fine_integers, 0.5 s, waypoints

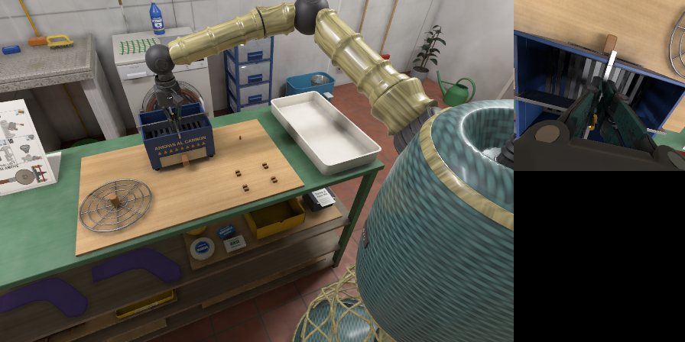R 830 -369 169, 0 0 -100, 82 57 0, 6. Base. Camera 360 395 748, 16 -70 -69, -98 -22 1
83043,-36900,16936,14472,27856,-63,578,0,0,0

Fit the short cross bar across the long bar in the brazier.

82977,-36892,16780,14469,27857,-42,2200,11,1,4
